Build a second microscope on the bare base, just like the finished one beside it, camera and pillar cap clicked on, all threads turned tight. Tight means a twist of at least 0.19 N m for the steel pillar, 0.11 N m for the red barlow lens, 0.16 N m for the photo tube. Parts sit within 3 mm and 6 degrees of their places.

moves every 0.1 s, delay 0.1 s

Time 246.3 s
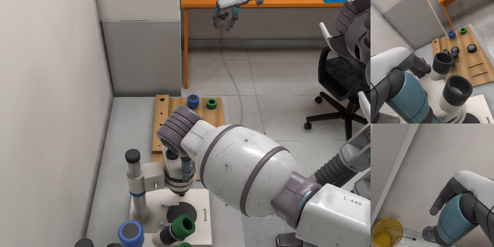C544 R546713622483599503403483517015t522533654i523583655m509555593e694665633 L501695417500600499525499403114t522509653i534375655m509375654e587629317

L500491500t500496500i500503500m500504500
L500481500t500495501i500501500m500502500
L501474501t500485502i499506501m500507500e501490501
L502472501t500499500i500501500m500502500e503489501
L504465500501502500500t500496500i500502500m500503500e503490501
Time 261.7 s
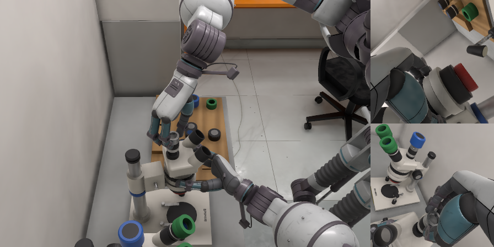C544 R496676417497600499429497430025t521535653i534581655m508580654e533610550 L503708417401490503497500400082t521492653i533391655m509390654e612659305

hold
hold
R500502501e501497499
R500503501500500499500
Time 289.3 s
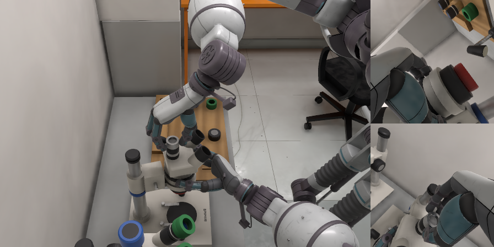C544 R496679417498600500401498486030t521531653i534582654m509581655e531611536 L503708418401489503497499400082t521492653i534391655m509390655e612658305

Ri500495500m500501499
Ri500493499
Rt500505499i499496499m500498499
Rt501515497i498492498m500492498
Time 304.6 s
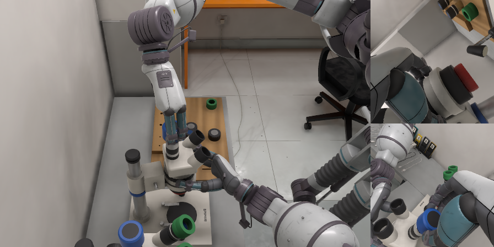C544 R496667417499600501524501403041t520526653i534587655m508587654e530615544 L503708417401489503497499400081t521493653i534391655m509391654e612658305

R500504500
R500504500
R500504500
R500504501
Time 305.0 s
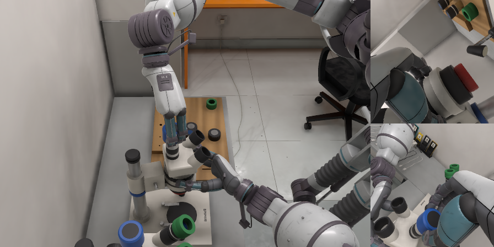C544 R496669417499600502524502403041t520526653i534587655m508587654e530615543 L503708417401489503497500400081t521493653i534391655m509391654e612658305

R500503500
R500504500
R500504500
hold
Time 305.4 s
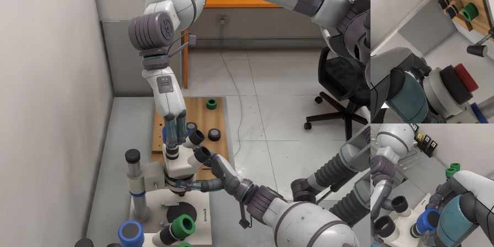C544 R496670417499600501524502403041t520526653i534587655m508587654e530616543 L503708417401489503497499400081t521493653i534391655m509391654e612658305

hold
R500505500
R500509500
R500512500
R500515500
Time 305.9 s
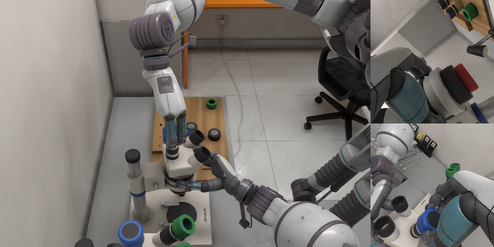C544 R496671417498600501524501403041t520526653i534587654m508587654e530616544 L503708417401489503497499400081t521493653i534391655m509391654e612658305

R499517500t504529493
R499519500
R499519500
hold
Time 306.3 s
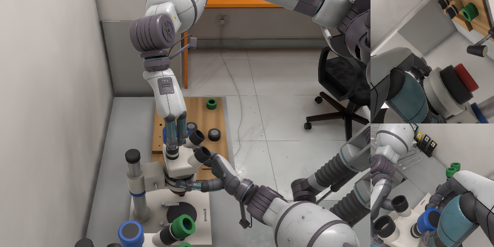C544 R496672417498600501523501403040t520525653i534586654m508586653e530617544 L503708418401489503497499400081t521493653i534391655m509391654e612658305

R499510500
R500505500
R500501500
R500497500
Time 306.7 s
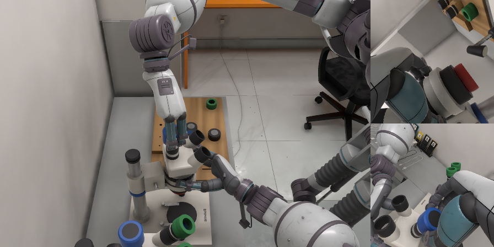C544 R496672417499600501524501403041t520525653i534586654m508586653e530617544 L503708417401489503497499400081t521493653i533391655m509391654e612659305

R500495501
R501494501
hold
R501495500
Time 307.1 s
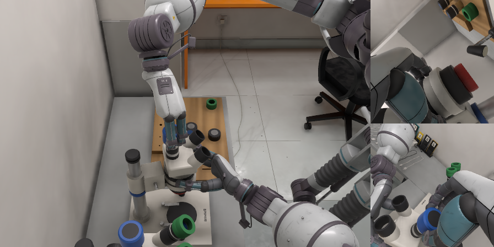C544 R496671417499600501524501403041t520526653i534587655m508586654e530616544 L503708418401489503497500400081t521492653i533391655m509391654e612658305

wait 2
R500497500t501515497i499492498m500493498
R500499500t499500500i500499500m500499500
Rt500499500i500501500m500501500
hold
Rt501500500i500501500m500501500
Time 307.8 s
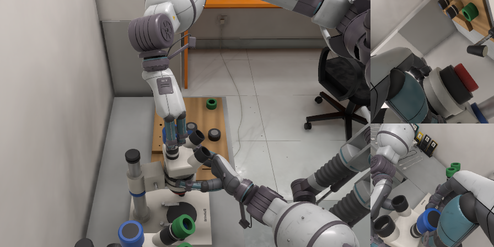C544 R496671417499600501524501403045t520523653i534588655m508588654e530616544 L503708417401489503497499400081t521493653i534391655m509391654e612658305

Ri500501500m500501500
Rt500496500i500505500m500505500
Rt501493500i499509500m501510500
Rt501491500i499510500m501511500
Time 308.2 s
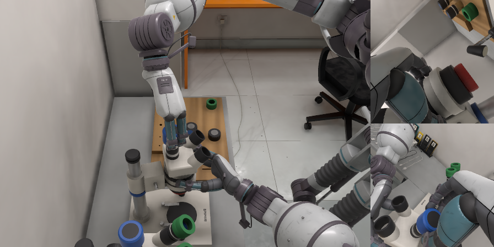C544 R496671417499600501524502403053t520520653i534593655m508593654e530616543 L503708417401489503497499400081t521493653i534391655m509391654e612658305

R500502500t501495500
Ri500503500
hold
hold
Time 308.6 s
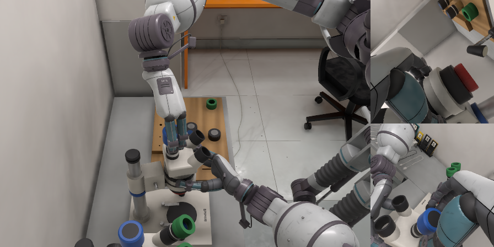C544 R496671417499600501524502403065t521515653i533600655m509601654e530616543 L503708417401489503497499400081t521493653i534391655m509391654e612658305

Rt500501500
R500496500
R501489500
R501484500
R501484500
R500489500
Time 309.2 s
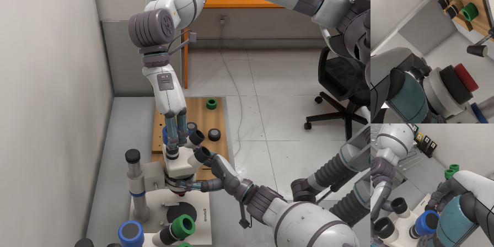C544 R496667417499600501524502403064t521516653i533600655m509601654e531614543 L503708417401489503497499400081t521493653i534391655m509391654e612658305

R499494500
hold
hold
hold
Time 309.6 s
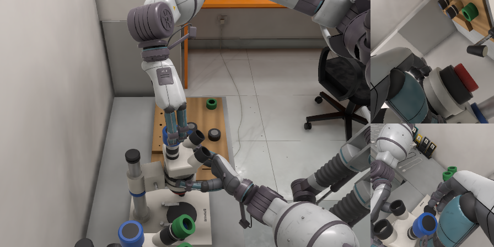C544 R496664417499600501524502403064t521516653i533600655m509601654e531613543 L503708417401489503497499400081t521493653i534391655m509391654e612658305

hold
hold
R500499500
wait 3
R502492507501494501500t500502500i500498500m500498500
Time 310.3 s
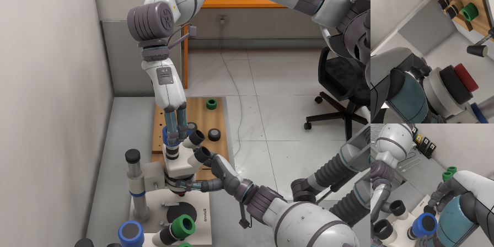C544 R496664417499600501524502403064t521516653i533600655m509601654e531613543 L503708417401489503497499400081t521493653i534391655m509391654e612658305

R505484515502486501500t500505500i500495500m500495500
R507480524503478502500
R507485530504472502500t499500500i500499500m500499500
R506498536505468502500t500507499i500496499m500497499
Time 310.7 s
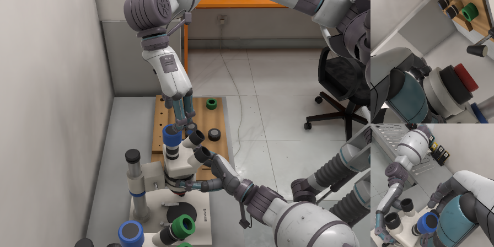C544 R498657426494600504550506413056t521520653i533596655m509596654e531613544 L503708417401489503497499400081t521493653i534391655m509391654e612658305

R505514541506467501500t500501500i500499500m500499500e497511503
R504532544507468500500t500503500i500498500e497515507
R503541545506469500500t501510499i500495499m500494499e496521510
R503550544506472499500t500499500i501500500m500499500
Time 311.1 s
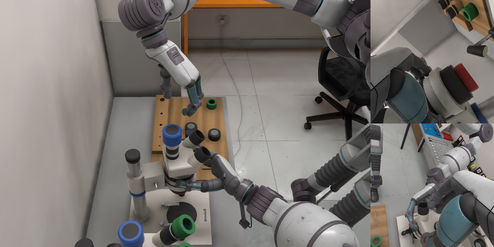C544 R500668443490599507583512445049t521524653i533593654m509594654e530620548 L503708417401489503497499400081t521493653i534391655m509391654e612658305

R502551543505474498500t500498500i500501500
R503553541504476497500
R503554540503478497500
R504554539502479496500
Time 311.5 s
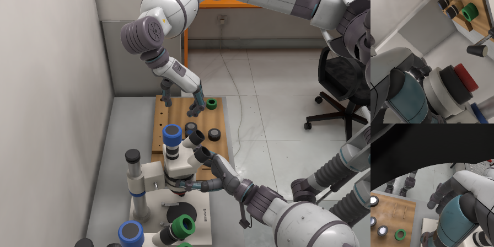C544 R501689460490599507597511477051t521522653i533594654m509594654e529632555 L503708417401490503497499400081t521493653i534391655m509391654e612658305

R504554539502480496500
R505554539501480496500e503526517
R506554539500480496500e505525519
R508552539499480495500e506525520
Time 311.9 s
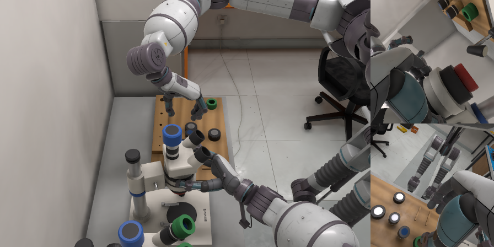C544 R503711476494600505600506506051t521522653i533594654m509594654e530643563 L503708417401489503497499400081t521493653i534391655m509391654e612658305

R511552538498481495500e506518519
R512549533498486495500e506509517
R511544525498492496500e506510514
R507536514
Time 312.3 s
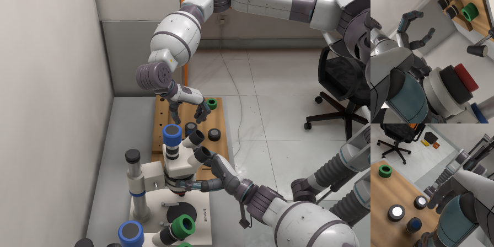C544 R508731490500600500597500526051t521522653i533594654m509594654e533650571 L503708417401489503497499400081t521493653i534391655m509391654e612658305

R502526505
R500513500
hold
hold
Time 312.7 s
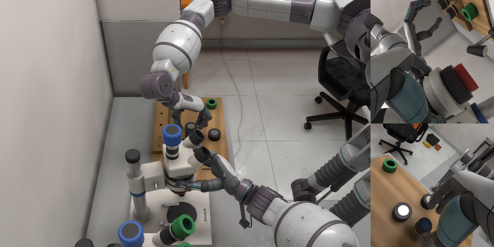C544 R509738491501600500596499526051t521522653i533594654m509594654e533653571 L503708417401489503497500400081t521493653i534391655m509391654e612658305

R500500500
R500501500
R500507500
R500513500
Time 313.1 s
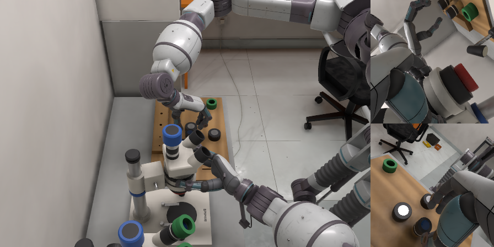C544 R509739491501600500597499526051t521522653i533594654m509594654e533654571 L503708417401489503497499400081t521493653i534391655m509391654e612658305

R501518500
R501519500
R500517500
R499512500
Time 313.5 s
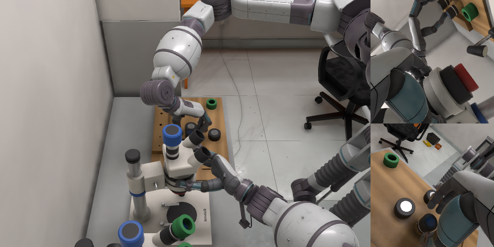C544 R509746491501600501597499526051t521522653i533594654m509594654e533658570 L503708417401489503497499400081t521493653i534391655m509391654e612658305

R500506500
hold
hold
hold
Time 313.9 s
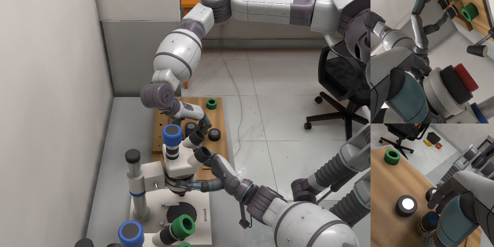C544 R509748491501600501597499526051t521522653i533594654m509594654e533659570 L503708417401489503497499400081t521493653i534391655m509391654e612658305

Rt500503500i500497500m500497500
Rt500504500i500496500m500496500
Rt500504500i500496500m500496500
Rt500504500i500496500m500496500
Rt500503500i500496500m500496500
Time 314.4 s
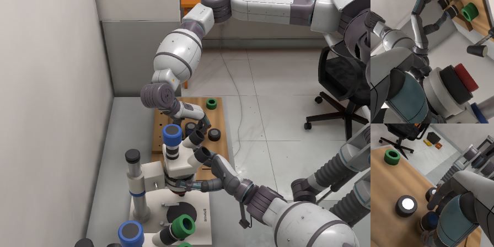C544 R509748491501600501597499526043t521526653i533589654m509590654e533659570 L503708417401489503497499400081t521493653i534391655m509391654e612658305

Rt500503500i500496500m500496500
Rt500503500i500496500m500496500
Rt500503500i500496500m500496500
Rt500504500i500496500m500496500
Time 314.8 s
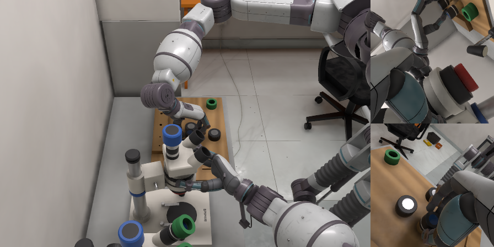C544 R509748491501600501597499526035t522530653i533584654m509585654e533659570 L503708417401489503497499400081t521493653i534391655m509391654e612658305

Rt500504500i500496500m500496500
Rt500499500i500501500m500496500
Rt500502500i500499500m500499500
Rt501510498i500496499m500497499
Rt501515497i499493499m500496498
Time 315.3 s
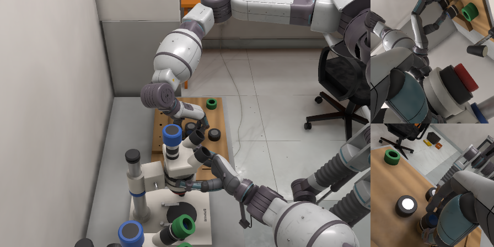C544 R509748491501600501597499526032t522530653i534583655m509582655e533659570 L503708417401489503497499400081t521493653i534391655m509391654e612658305

Rt500511498i499495499
Rt500512497i499494498m500495498
hold
Rt501514497i499493498m500493498
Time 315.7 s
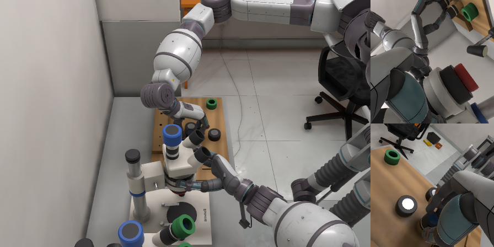C544 R509748491501600501597499526029t521532653i533582654m509582654e533659570 L503708417401489503497499400081t521493653i534391655m509391654e612658305

hold
R500496500t501514497i499492499
R500488500t501515497
R501475499i499492498m499492497
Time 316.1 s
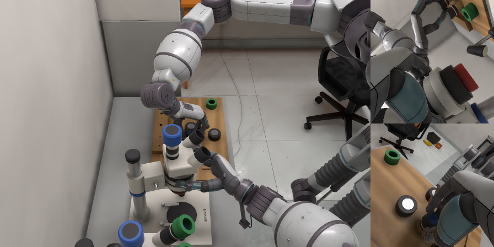C544 R509747491501600501597499526029t521533653i534582655m509582654e533658570 L503708417401489503497499400081t521493653i534391655m509391654e612658305

R503464497t501516496
R507454493500500502500t502517496i499491498e500473504
R513449487499499505500t502519495i499491497m500491497e501468504
R518446480499498508500e501466501
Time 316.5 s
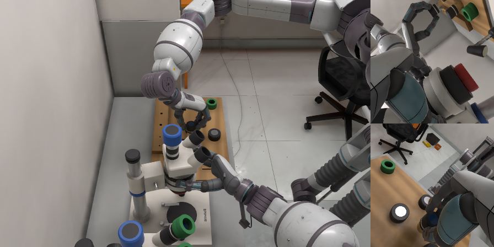C544 R511731489498600500596502526028t521533653i534581655m508581654e533648572 L503708418401489503497499400081t521493653i533391655m509391654e612658305

R521448474499497510500e500467496
R521452469499497512500e498467489
R521454465499497513500
R519455462499497513500
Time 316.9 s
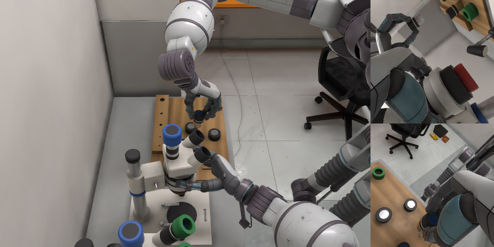C544 R519710478482598498594518530028t521533653i534581654m509581654e533634569 L503708417401489503497499400081t521493653i534391655m509391654e612658305

R518457460499496513500
R515459458499496513500
R514460458498496514500
R513460457498496514500e500464463
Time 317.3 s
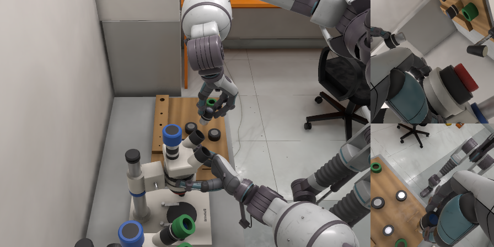C544 R525692461463593496587536534028t522533653i534581654m509581654e531620556 L503708417401489503497499400081t521493653i534391655m509391654e612658305

R511461456498495515500e502463461
R509463455499495515500e503466458
R507468457499495514500e504470460
R503477463499495512500e505476466
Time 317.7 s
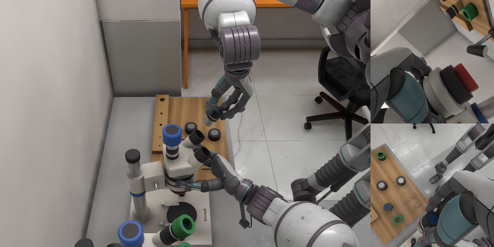C544 R528676442445583491575554539028t521533653i534581654m509581654e533606539 L503708417401489503497499400081t521493653i534391655m509391654e612658305

R498488473498496510500e504485475
R493499484499498506500e501495485
R490507492
R491509497
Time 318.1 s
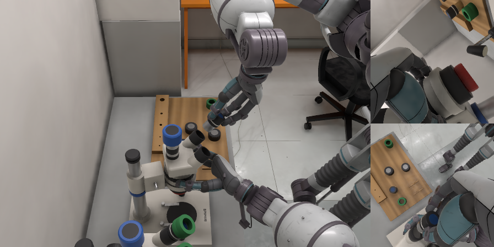C544 R526672432436576488566563542028t521533653i534581654m509581654e533603531 L503708417401489503497499400081t521493653i534391655m509391654e612658305

hold
hold
hold
hold
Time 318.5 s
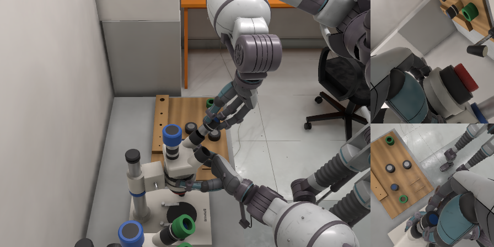C544 R525674432436576488566563542028t521533653i534581654m509581654e533603531 L503708417401489503497499400081t521493653i534391655m509391654e612658305

R499501500499499501500
R498503500
R497503500499499500500
R497503499
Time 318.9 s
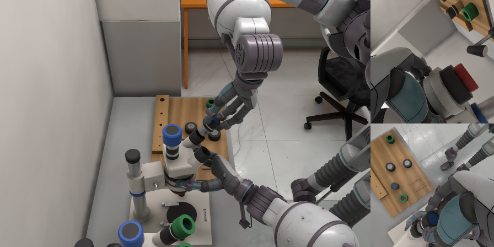C544 R524674431435575486565564542028t521533653i534581654m509581654e533604531 L503708417401489503497499400081t521493653i534391655m509391654e612658305

R497503499
R497503499
R497503500
R498503500
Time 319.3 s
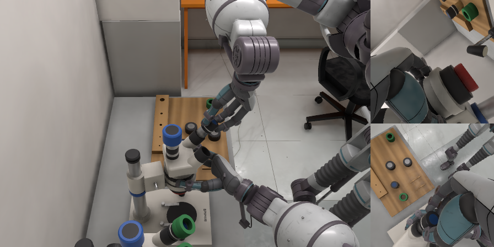C544 R523676431436575486565563542028t522533653i534581654m509581654e532605531 L503708417401489503497499400081t521493653i534391655m509391654e612658305

hold
hold
hold
R496505499
R491510498
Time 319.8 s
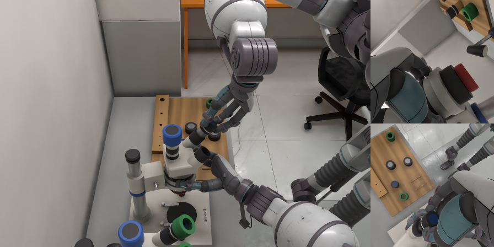C544 R523676431436575486565564542028t522533653i534581654m509581654e532606531 L503708417401489503497499400081t521493653i534391655m509391654e612658305

R490511498
R493507499
R497503499
hold
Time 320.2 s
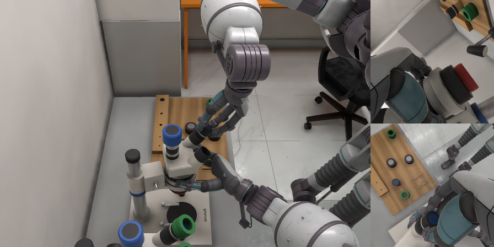C544 R519680430436575486565563542028t522533653i534581654m509581654e531608531 L503708417401489503497499400081t521493653i534391655m509391654e612658305

hold
R499502500t501509498i499495499m500495498
Rt499500500i500499500m500499500
Rt500499500i500501500m500501500
Ri500501500
R499501499t501500500i500502500m500501500
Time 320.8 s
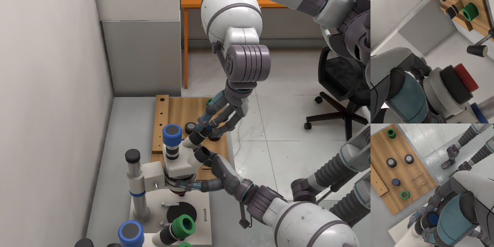C544 R519680431436575486565564542031t521531653i534582654m509582654e531608531 L503708418401489503497499400081t521493653i534391655m509391654e612658305

Rm500501500
Rt500496500i500505500m500506500
Rt500491500i500509500m500511500
Rt500490500i500510500m500511500
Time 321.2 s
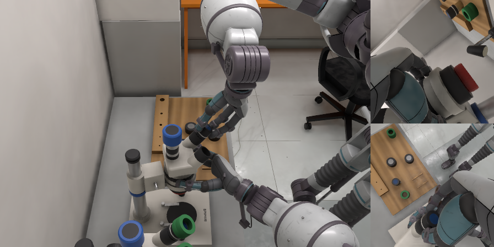C544 R519681430436575486565564542037t522529653i534586654m509586654e531608530 L503708417401489503497499400081t521493653i534391655m509391654e612658305

Rt500494500m500506500
hold
hold
Ri499500500
hold
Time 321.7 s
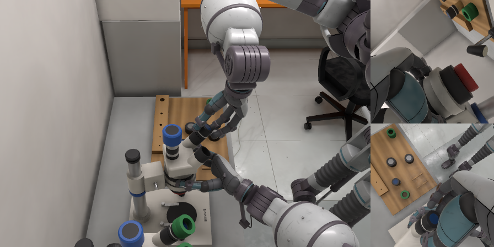C544 R519681430436575486565564542053t521521653i533594654m509594654e531608530 L503708417401489503497499400081t521493653i534391655m509391654e612658305

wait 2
R505493501
R510487503
R511484507500501498500
R506488513501502495500
